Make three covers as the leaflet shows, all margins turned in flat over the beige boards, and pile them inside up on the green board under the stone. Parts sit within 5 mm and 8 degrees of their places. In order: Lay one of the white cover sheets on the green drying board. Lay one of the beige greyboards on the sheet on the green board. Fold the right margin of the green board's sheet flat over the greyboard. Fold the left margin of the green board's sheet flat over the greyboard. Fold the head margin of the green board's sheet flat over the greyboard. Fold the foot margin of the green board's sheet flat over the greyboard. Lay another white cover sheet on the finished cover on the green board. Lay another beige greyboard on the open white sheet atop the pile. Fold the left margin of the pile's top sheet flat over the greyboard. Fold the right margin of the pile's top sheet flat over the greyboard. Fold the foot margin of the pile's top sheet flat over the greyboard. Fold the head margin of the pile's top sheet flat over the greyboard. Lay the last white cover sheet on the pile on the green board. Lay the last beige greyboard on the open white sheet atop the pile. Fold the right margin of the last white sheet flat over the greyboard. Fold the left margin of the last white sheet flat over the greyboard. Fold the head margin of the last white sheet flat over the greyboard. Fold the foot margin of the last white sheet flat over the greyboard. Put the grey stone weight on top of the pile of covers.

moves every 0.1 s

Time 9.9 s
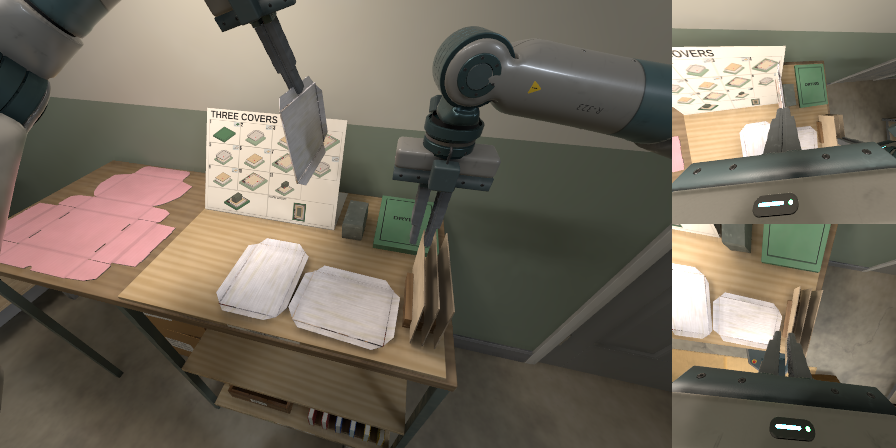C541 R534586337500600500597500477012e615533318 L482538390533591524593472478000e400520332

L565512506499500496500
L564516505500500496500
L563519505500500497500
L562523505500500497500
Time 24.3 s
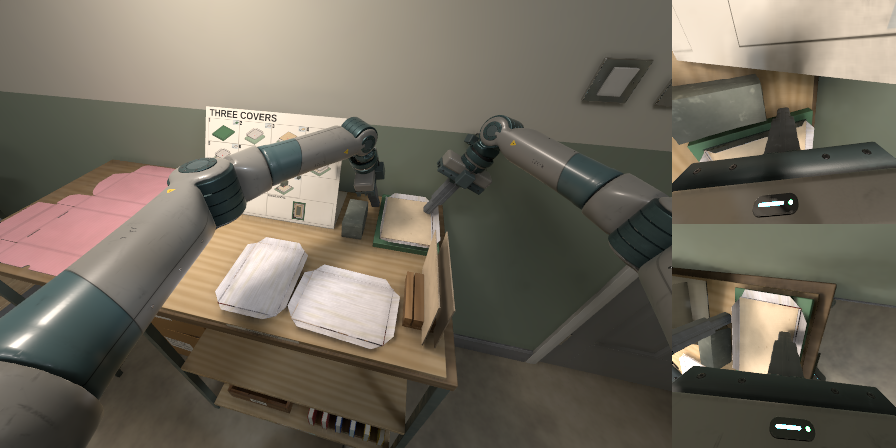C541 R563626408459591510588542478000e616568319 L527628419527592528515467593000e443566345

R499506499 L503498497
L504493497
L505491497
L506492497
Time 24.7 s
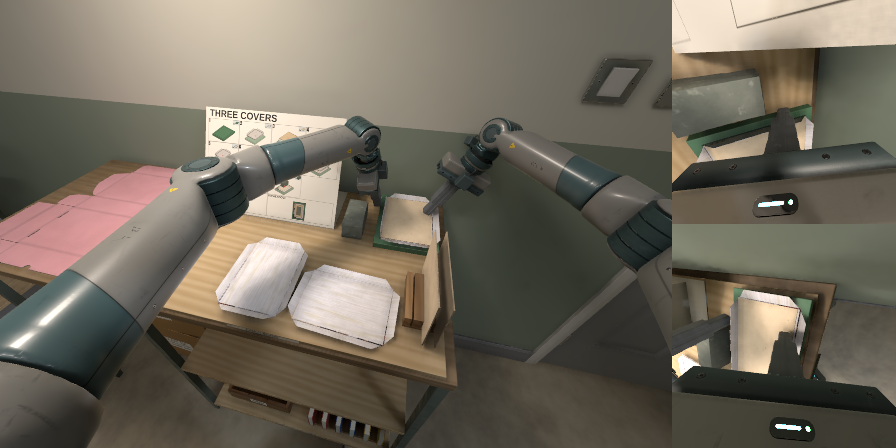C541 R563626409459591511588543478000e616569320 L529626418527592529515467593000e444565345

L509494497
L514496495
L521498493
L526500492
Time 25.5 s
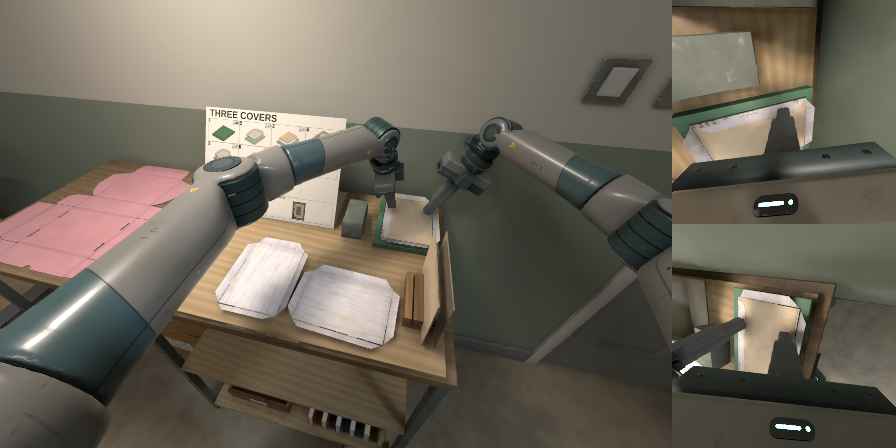C541 R563625408459591510588542478000e616569320 L539626416527592529515467593000e453564344

R511483496
R524488493
R534496490
R534504490
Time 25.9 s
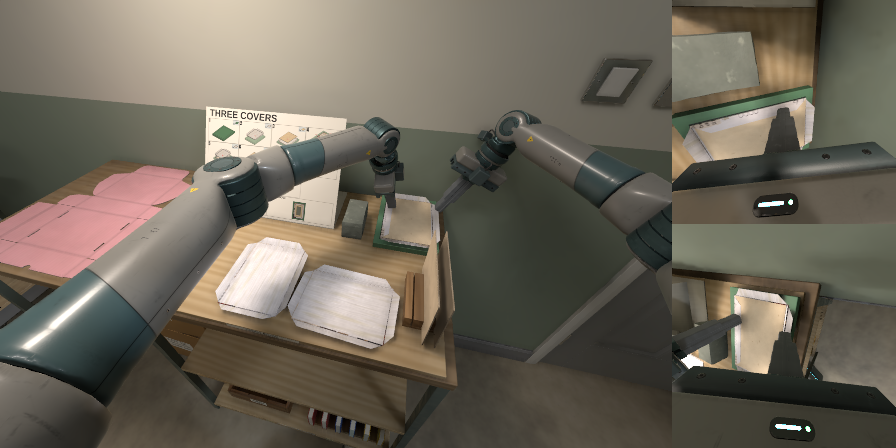C541 R572622406459591510588542478000e620567317 L539626416527592529515466593000e453565344

R519514494
R502521499e496509502
R492517501e492506506
R491507501
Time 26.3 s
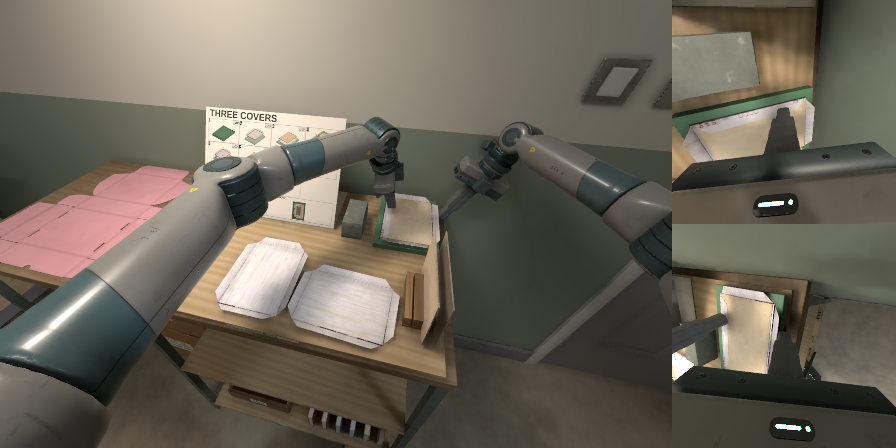C541 R574628406459591510588542478000e621569316 L539626416527592529515466593000e453564344

R494498500
R495494500
R494492500
R492492501
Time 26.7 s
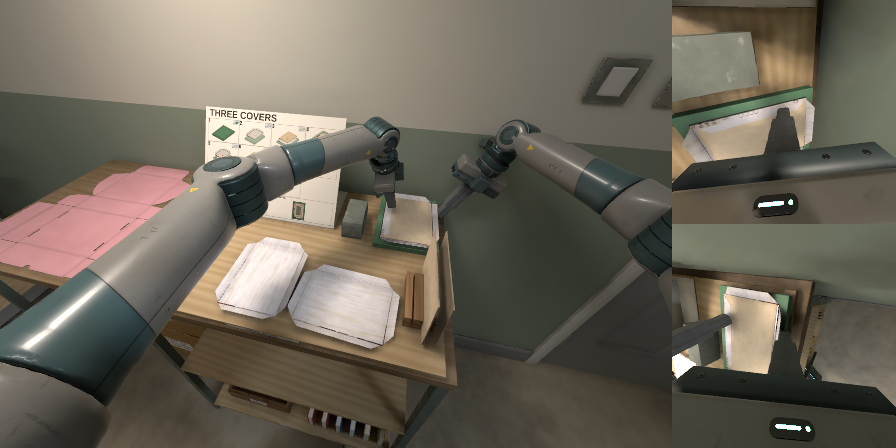C541 R572626406459591510588542478000e621569316 L539626416527592529515466593000e453564344

R489493502
R486495503
R480496504
R475498505
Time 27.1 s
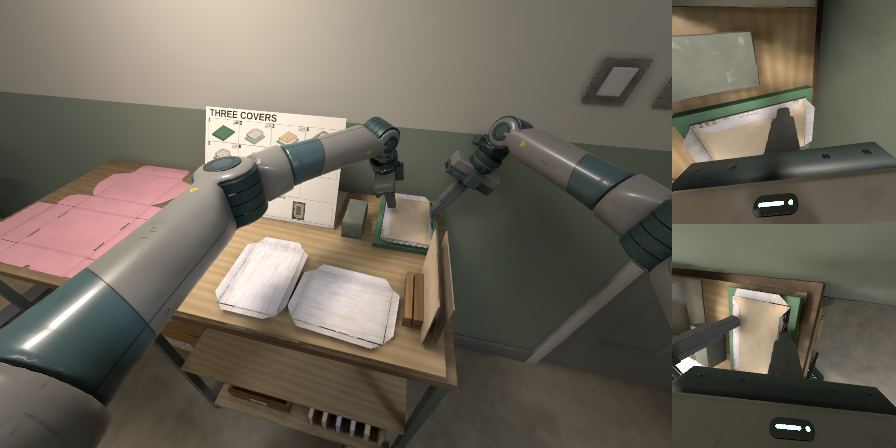C541 R567625408459591510588542478000e618568318 L539626416527592529515466593000e453564344

R480501503
R490504501
R497504499
R499502499
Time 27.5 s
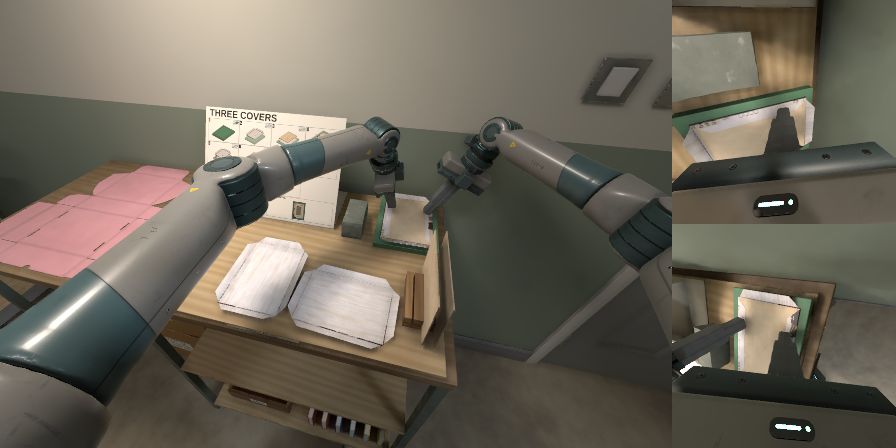C541 R563626408459591510588542478000e616568320 L539626416527592529515466593000e453564344

hold
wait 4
L498492498
L498480496
R499501499 L499467489499501499500
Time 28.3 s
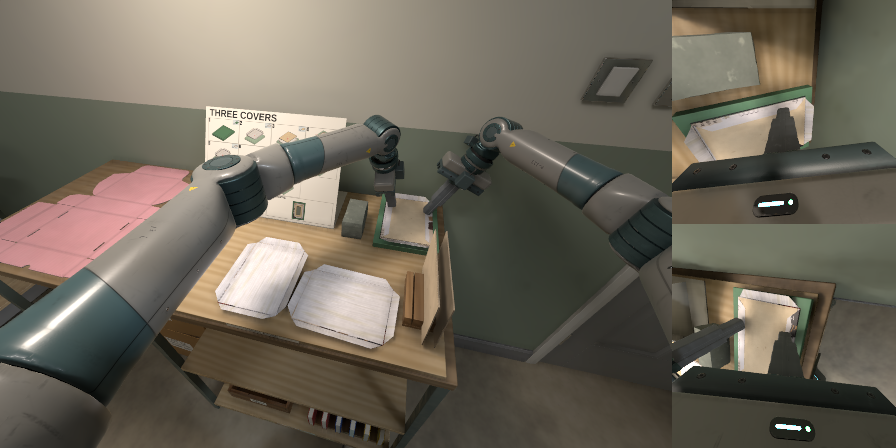C541 R563626408459591510588542478000e616568320 L539624416527592529515467593000e453563344

L500461479498502498500
L500464465496503498500
L501471452495503498500
L502480444495504498500
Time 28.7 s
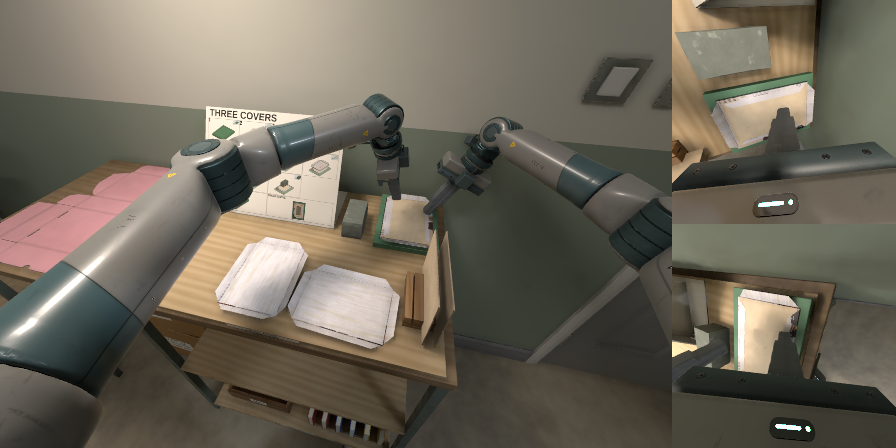C541 R563626408459591510588542478000e616568320 L539611406530592525517469594000e446557345

L502489439495504497500
L502497437495504497500
L502504437494504497500
L503513440494504497500
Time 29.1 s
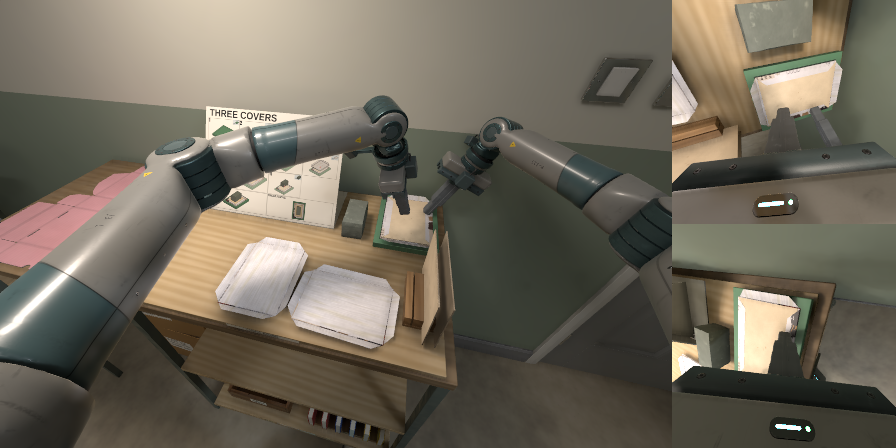C541 R563626408459591510588542478000e616568320 L541609384534592519520473594000e437558346

L504522445494504497500
L503531460495503498500
L503537476496502498500
L502536492497501499500
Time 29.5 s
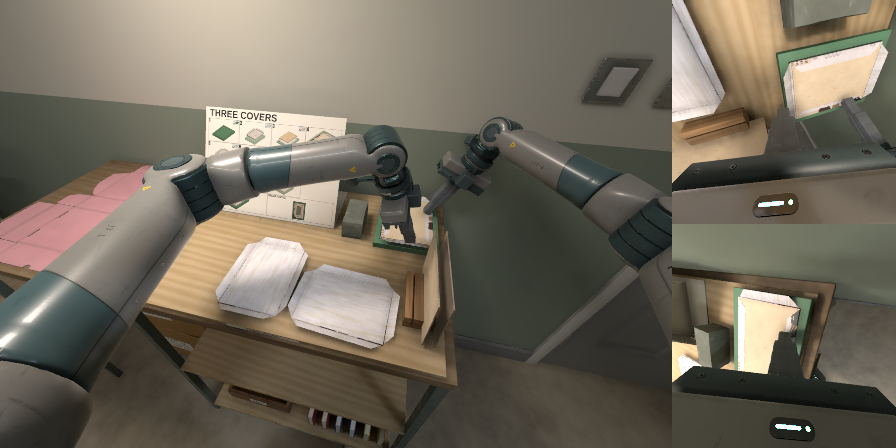C541 R563626409459591510588542478000e616568320 L542619369537592513523478595000e434565345

L502532501498501499500
L501520504
L501509504
L501498504
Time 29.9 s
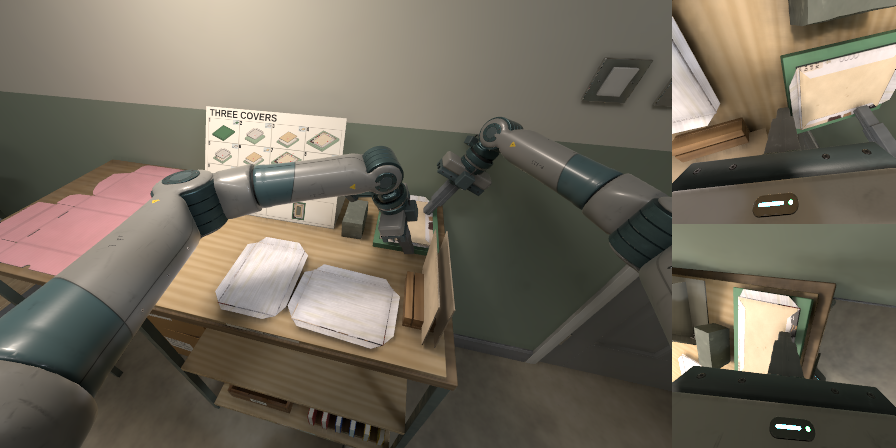C541 R563626408459591510588542478000e616568320 L543627370538592511524479595000e435571345

L500494504
L500492505
L500492506
L502493510
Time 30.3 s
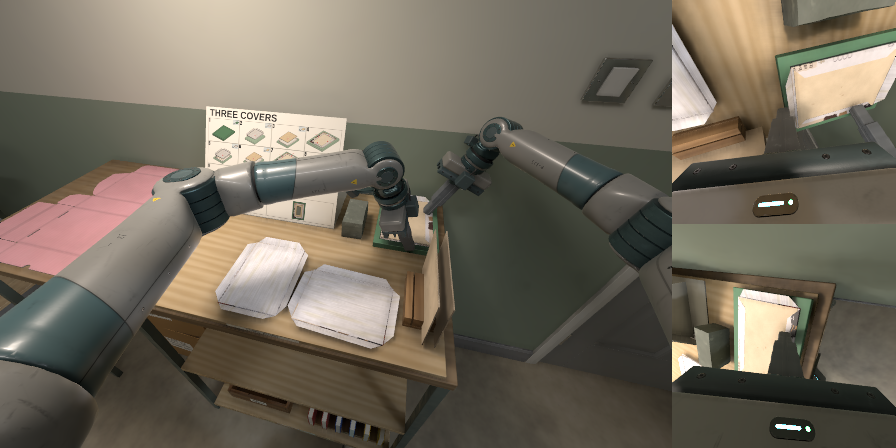C541 R563626409459591510588542478000e616568320 L544625372538592511524479595000e436570345

L503496514
L505499521
L505501525
L504503519
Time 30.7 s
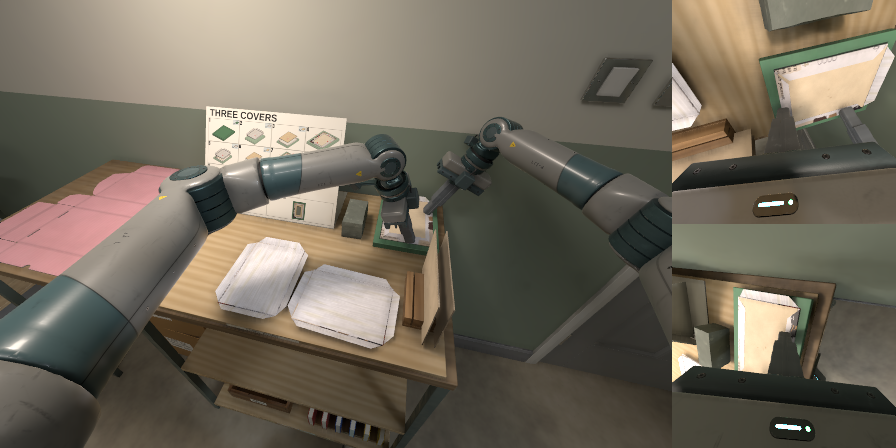C541 R563626408459591510588542478000e616568320 L545625379538592510524480595000e439569345

R499499499 L501505509
R499489500 L499504501
R497477503502500499500 L499503499
R492467514508500496500
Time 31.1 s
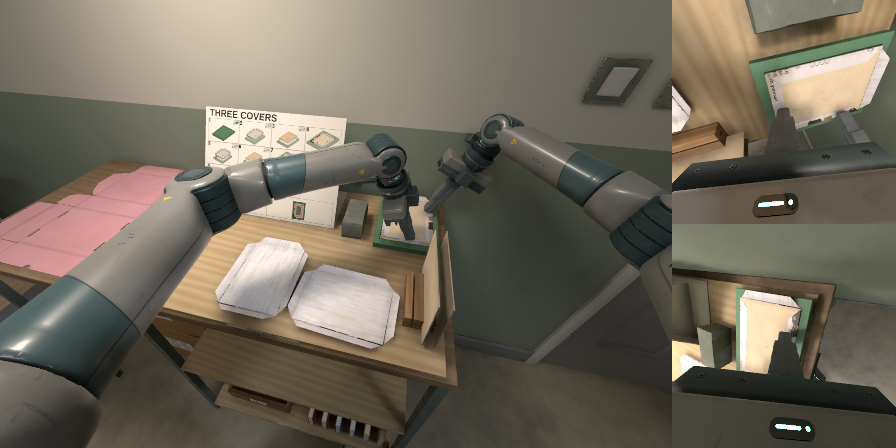C541 R563623409459591511588542478000e616567320 L546626381538592510524479595000e440569345

R486467528513500493500
R480478543517501491500
R477492551519501490500
R481510548517501491500
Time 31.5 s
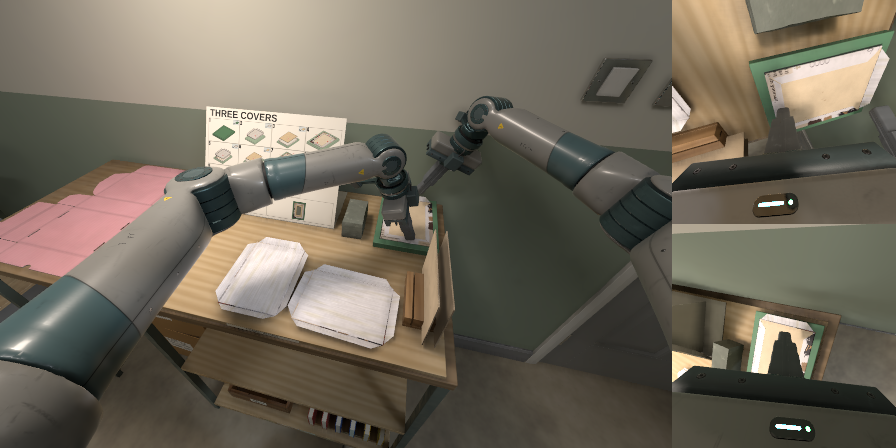C541 R557615422468591527592537485000e609562324 L546626381538592511524479595000e441570345

R487522540514501492500
R495528527509501495500
R499527515
R501519505
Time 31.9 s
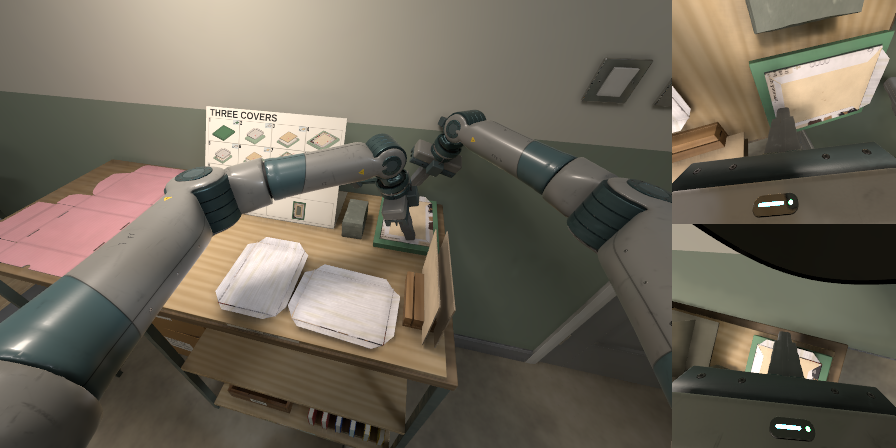C541 R554623433474589538594532489000e602566328 L546626381538592511523479595000e441569345

R500508498
R499498494501500500500
R498493492
R498491491
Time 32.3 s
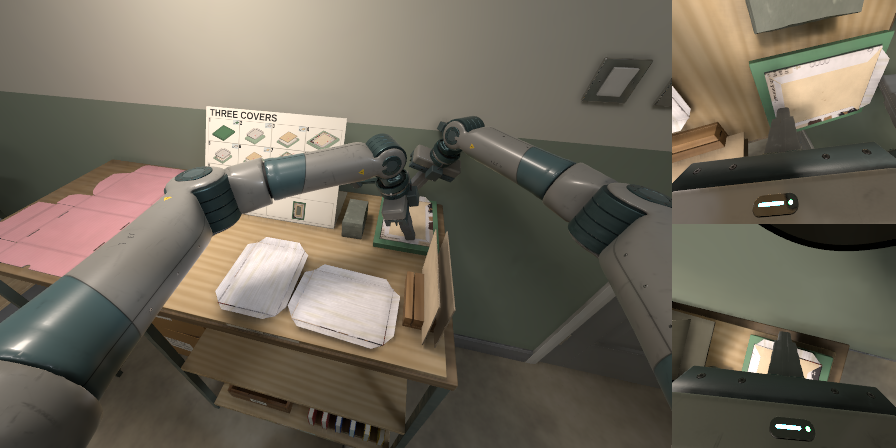C541 R554625432474588539594532489000e604567327 L546626381538592511523479595000e441569345

R497492490
R496495487
R495498485
R495502485
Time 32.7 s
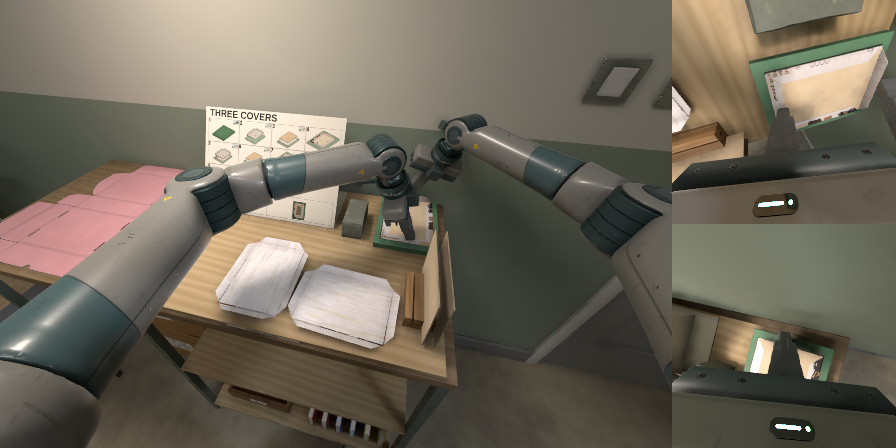C541 R553623429475588539594532489000e608566325 L546626381538592511524479595000e441569345

R496505486
R498507491
R499506496 L499501499
R499497499 L499495499
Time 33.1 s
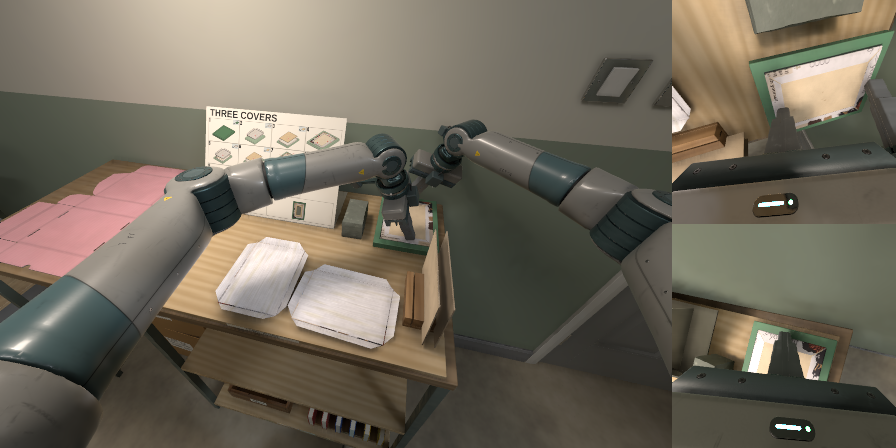C541 R552625425474588539594532489000e610567323 L546626381538592511524479595000e441569345

R499486500 L499486499
R499473500 L499473499
R498466498 L499465498
R498472498 L498473498
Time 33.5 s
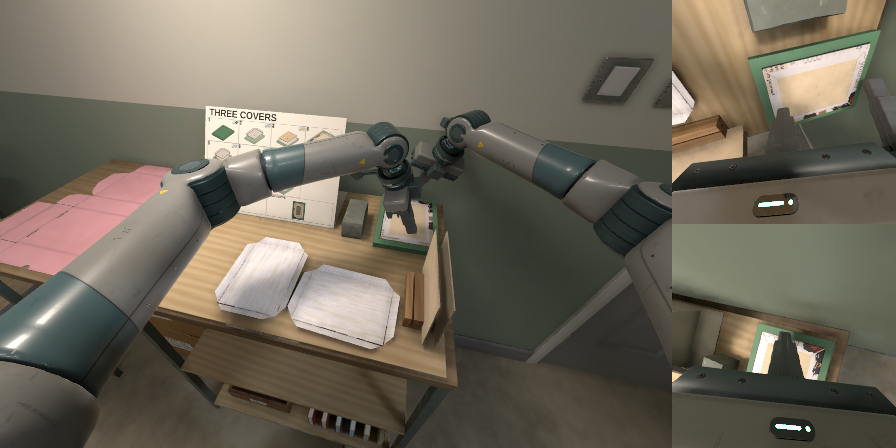C541 R552618425474588539594532489000e610564323 L546619381538592511523479595000e440565345

R499485498
L499496499
hold
hold
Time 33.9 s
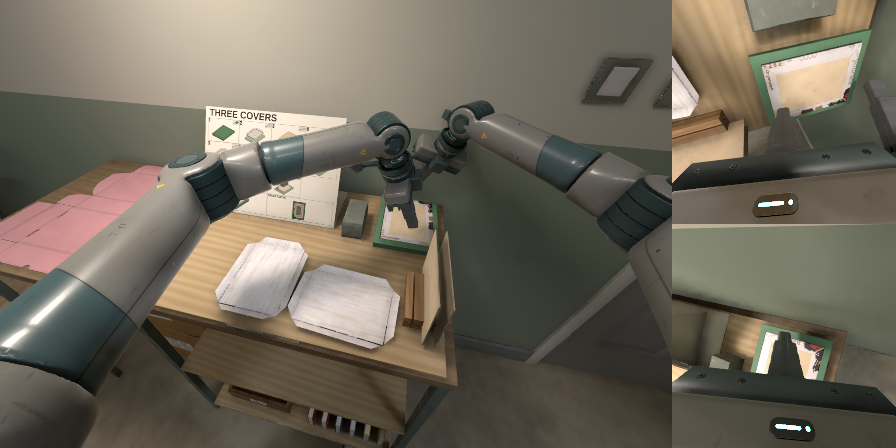C541 R552615425474588539594532489000e610562324 L546615381538592511524479595000e441563345

hold
hold
hold
hold
L499500500
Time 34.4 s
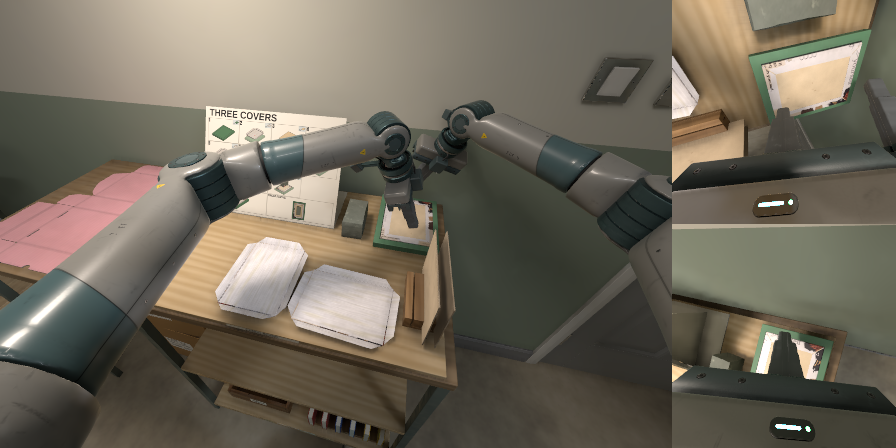C541 R552615425474588539594532489000e610562324 L546615381538592511524479595000e441563345

hold
hold
hold
R499499499500500500514 L484497495505509503530
R498498497500500499513 L467495490510517506500
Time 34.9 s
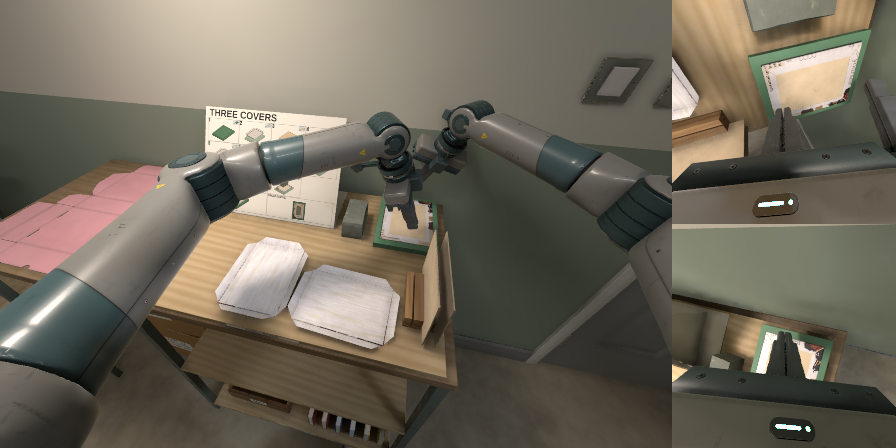C541 R552615425474588539594532489013e610562324 L545615381537592511526478594019e440563345

R496493485497500498500 L448493486513523508500
R494486470495501496500 L438492483512524509500
R492479456493501496500 L433491481511523509500
R492476447492501495500 L433491480510522509500
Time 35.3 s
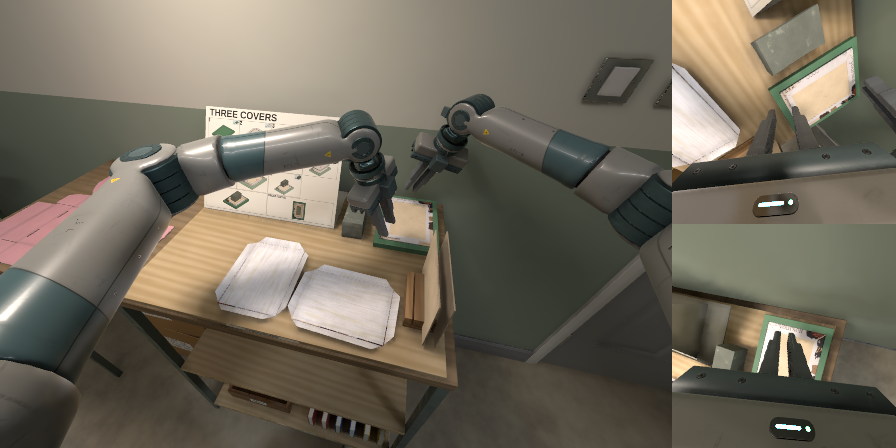C541 R551611417478591535595529487013e613559322 L526613376532593516553468579030e422559344

R491474442492501495500 L432491480509521509500
R491474440492501495500e512479492 L432492481509521510500
R490473439492501496500e510476492 L431492481508520510500
R490473439491501496500e508479493 L432493481508520510500
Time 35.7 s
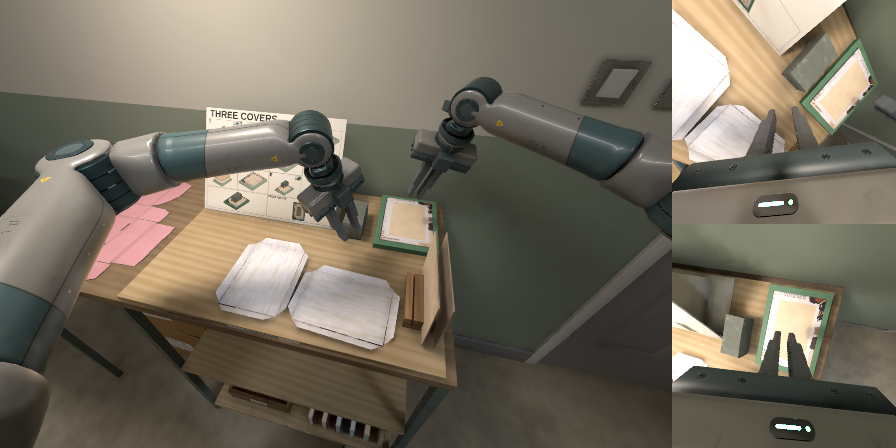C541 R548603397483595528596522483013e619552318 L502611369526594520574467558030e401556339

R490474438491501496500e506482494 L432494481507520510500
R490473439492501496500e504480495 L432493481507520510500
R490475438492501496500 L431494481506521510500
R490475438492501496500 L432494482506521510500
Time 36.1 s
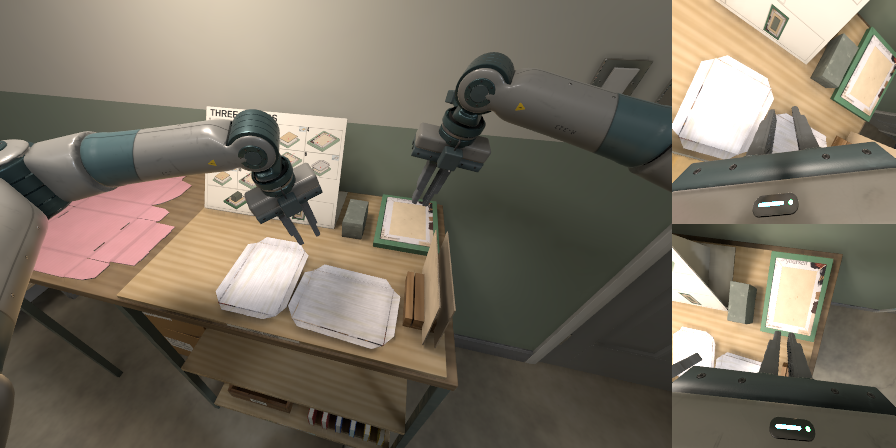C541 R545593376488597519597516480013e622544316 L478608363521595523590472535030e381552330

R490476438492500496500 L432495482506521511500
R490477437492501495500 L432497482506521512500
R491479436491501495500 L431499483506522512500
R490482437491501495500e493479500 L433502485506524513500e454499456
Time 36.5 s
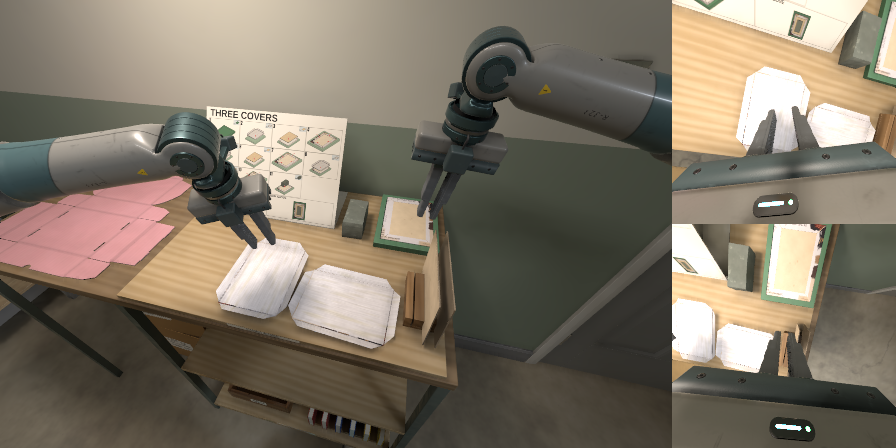C541 R541585354494599511597508478013e622537315 L454607357515595526598483507030e363551315

R491491443490501495500 L440510489506525514500e463503460
R493500453491501495500 L451517493506524514500e473506468
R497504470493501496500 L470516497504517510500e485505481
R500504485 L486508499e494504492
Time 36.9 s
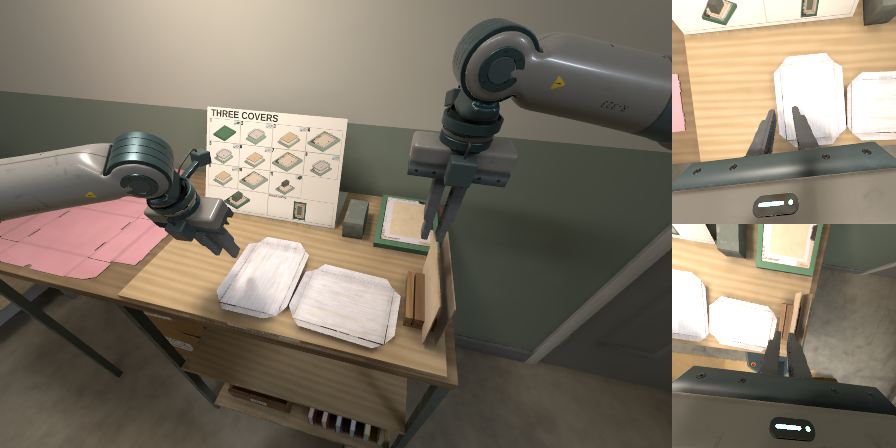C541 R539584338500600502597500476013e620532316 L436612355509595530598498479030e352553303

hold
hold
hold
hold
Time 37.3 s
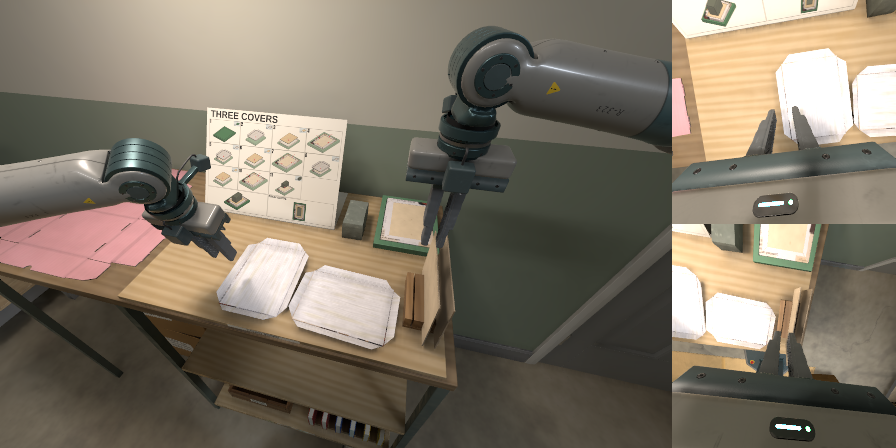C541 R539585336501600500597499476013e619533316 L435613354508595530597500477030e351554302

hold
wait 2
R501499499 L502499499
R502499499
L502499499
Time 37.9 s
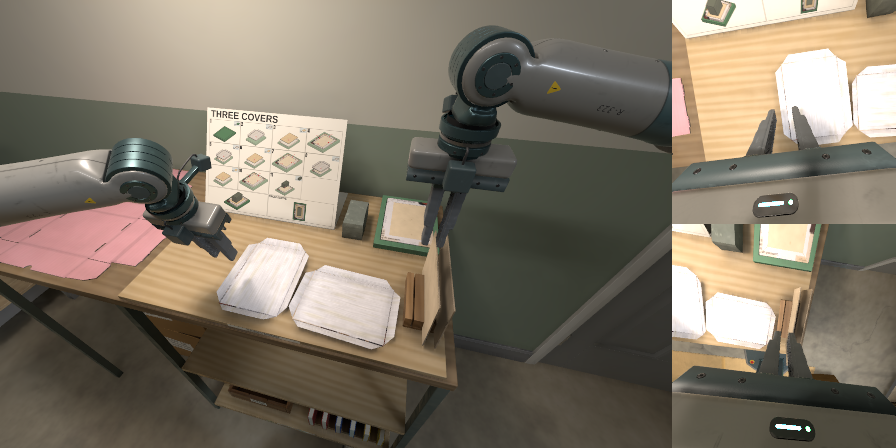C541 R539585336501600500597499476013e619533316 L435613354508595530597499477030e352554302

hold
hold
hold
L502510503
L503521506
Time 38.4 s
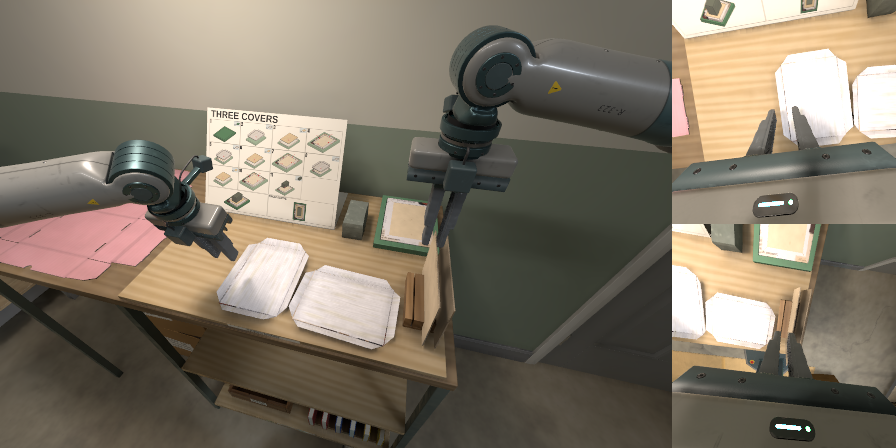C541 R539585336501600500597499476013e620533316 L435615355508595530597500477030e352554303

L504530509
L504531510
L503528509
L503524507
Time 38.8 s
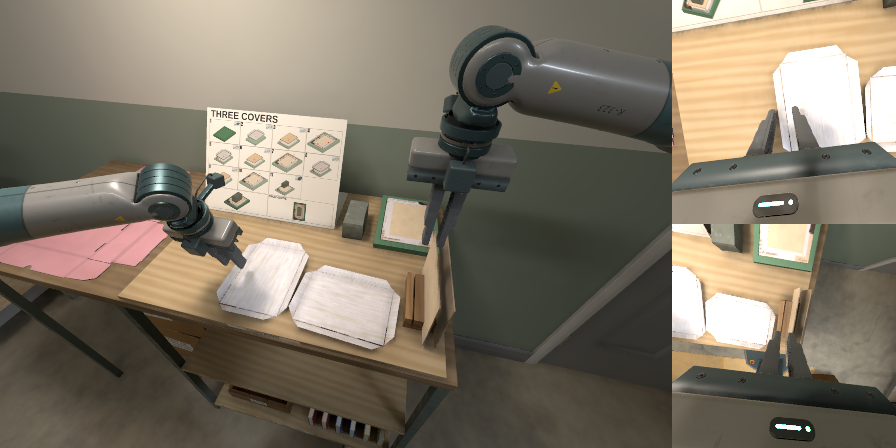C541 R539585336501600500597499476013e620533315 L437626359508595530597499477030e353560305

L502521506
L502517505e505507505
L501511503e504503504
hold
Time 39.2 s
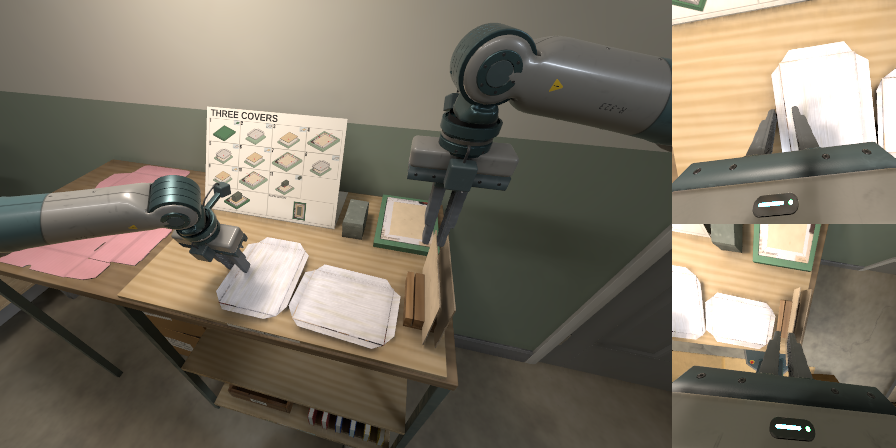C541 R539585336501600500597499476013e620532315 L437631361507595530597500477030e355562306

hold
hold
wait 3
L501499499500501500470
hold
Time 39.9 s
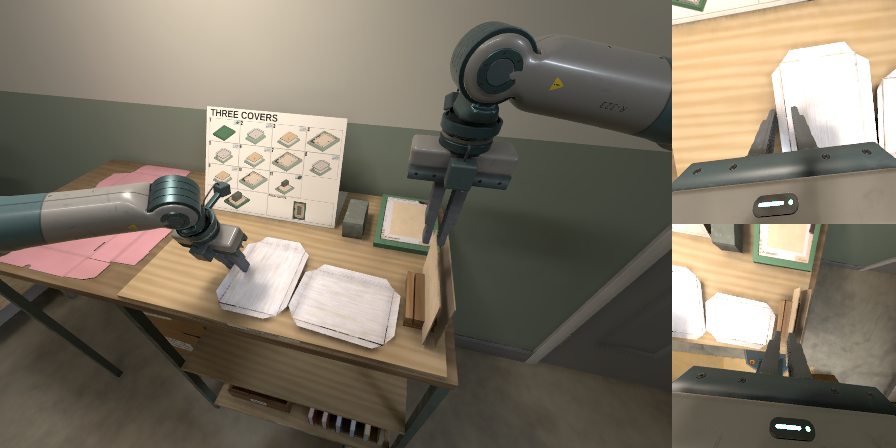C541 R539584336501600500597499476013e619532315 L437631361508595530597500476014e355561306

hold
L500501499
L500493499
L501478499
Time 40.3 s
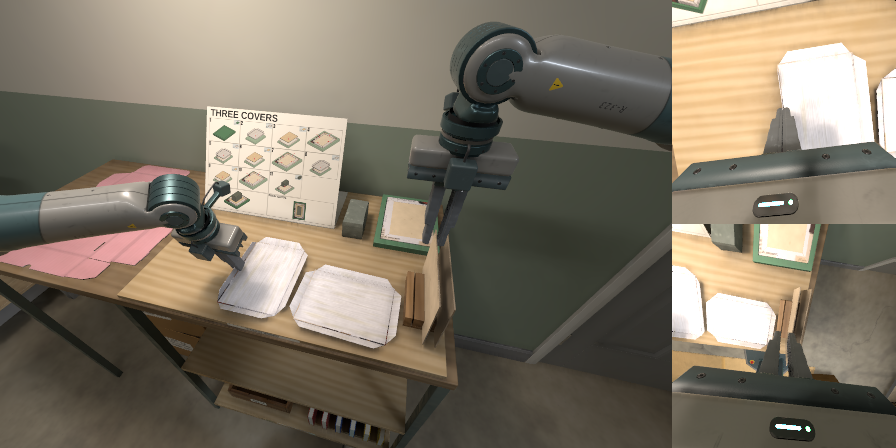C541 R539585336501600500597499476013e619532315 L437630361508595530597499476000e354561306

L503460498
L506445497
L509438496500500501500
L513435496e513467513
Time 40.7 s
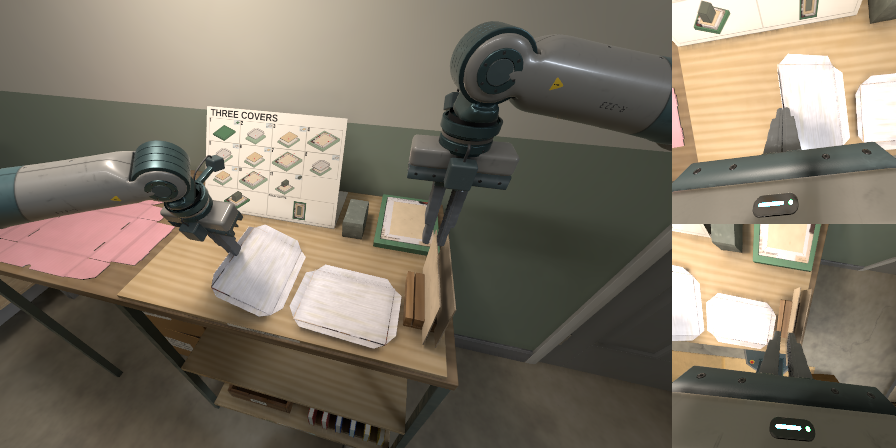C541 R539584336501600500597499476013e620532315 L439614360508595530597500476000e355554307

L516435495e515465514
L520436495e517465515
L522437495e520466516
L525438495500500499500e523466516
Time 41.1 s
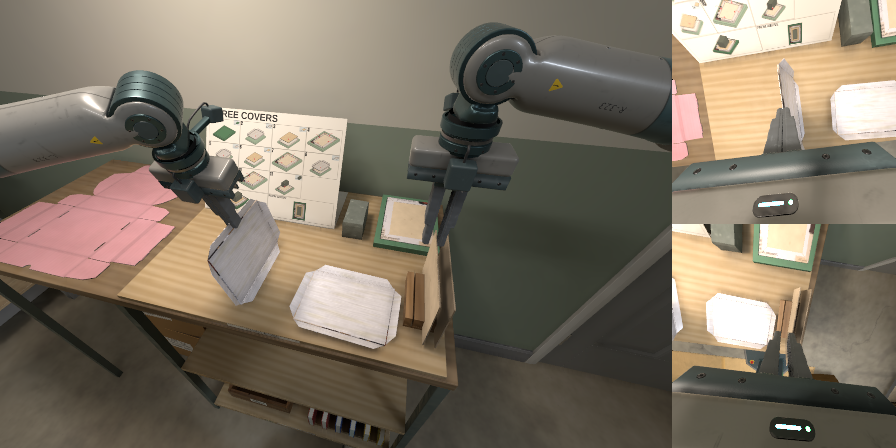C541 R539585336501600500597499476013e619532315 L445591359507595530597500476000e361542312

L528439497
L530440500499500498500
L533442505499500498500
L537445510499500497500
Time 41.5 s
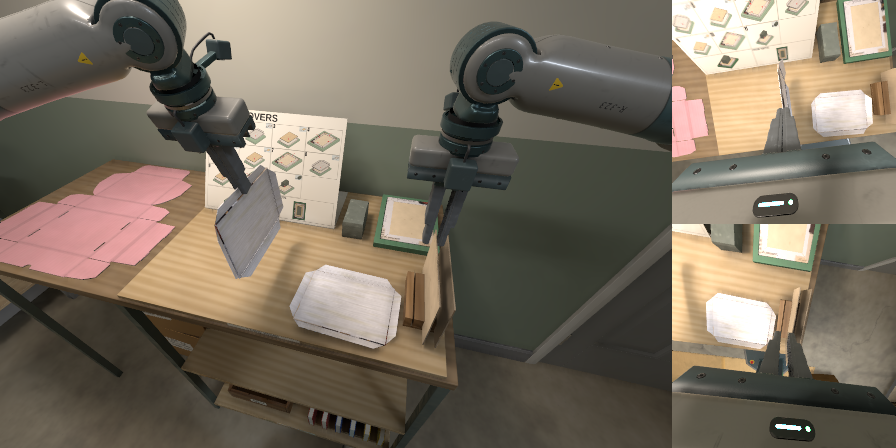C541 R539585336501600500597499476013e619532315 L455570359509595529597498476000e370529318

L541450515500500497500
L545456520500500496500e544473520
L549465525500500496500
L552473529500500495500
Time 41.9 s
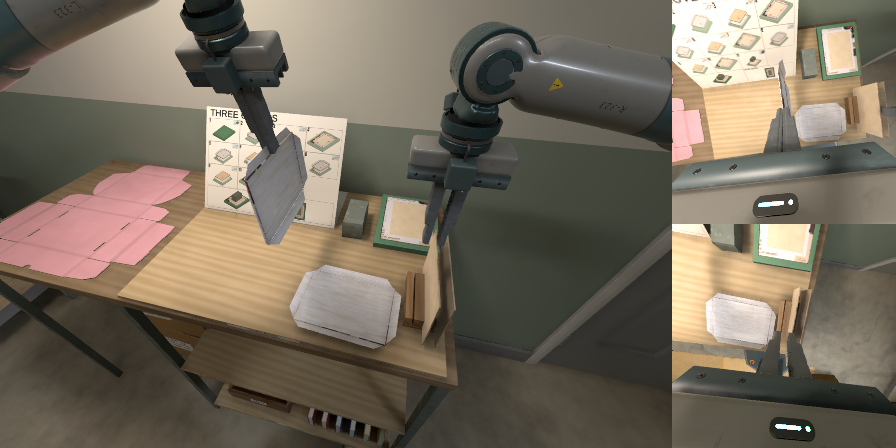C541 R539585336501600500597499476013e619532315 L470554366513595528597494476000e385520325

L555483532500500495500
L556492534500500495500
L557501534500500495500
L557508533500500494500
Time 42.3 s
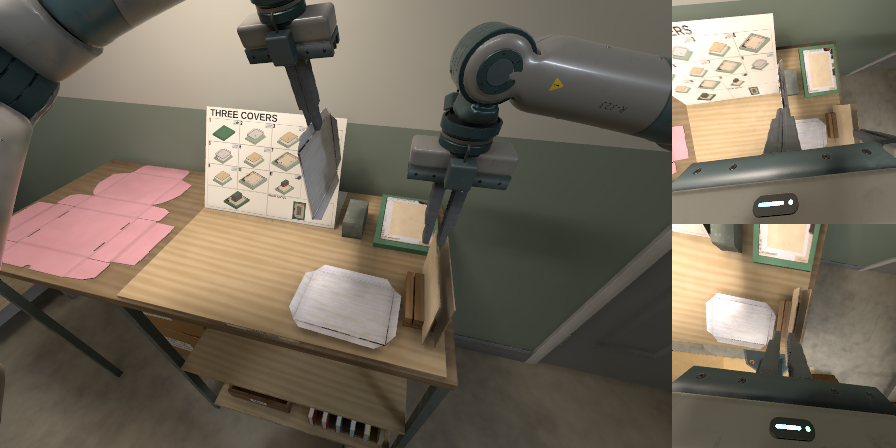C541 R539585336501600500597499476013e619532315 L490550378519595527596488476000e403518333

L557513531500500494500
L556517530500500494500
L556522527500499494500
L556525525500499494500
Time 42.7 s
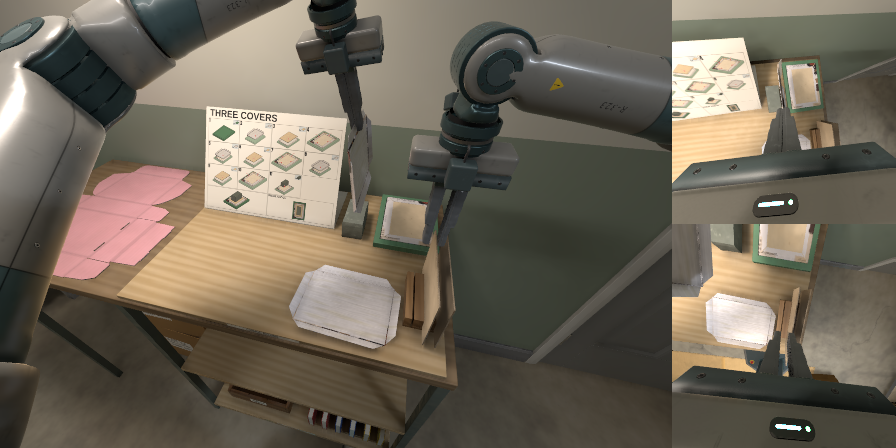C541 R539585336501600500597499476013e619532315 L510556389525594525595481477000e421522339

L556528522500500494500
L556529519500500494500
L556531516500500494500
L557532513500500494500
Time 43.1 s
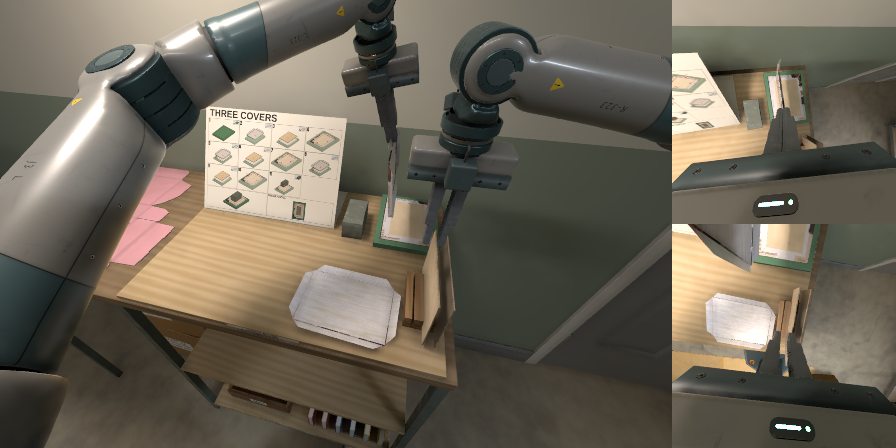C541 R539585336501600500597499476013e619532315 L530566396531592524594474477000e438528342

L557533510500500494500
L557534506500500494500
L554532503500500493500
L548529499499500493500
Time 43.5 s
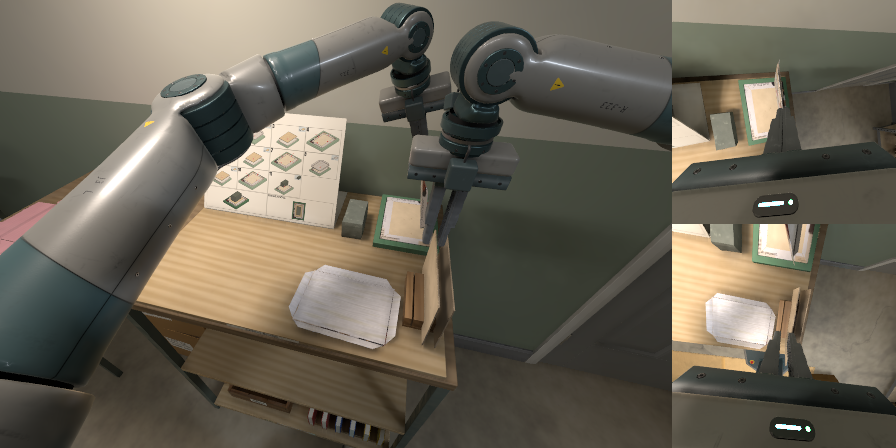C541 R539585336501600500597499476013e619532315 L551578399537590522592468477000e454536342

L535521498499500494500
L519512498
hold
hold
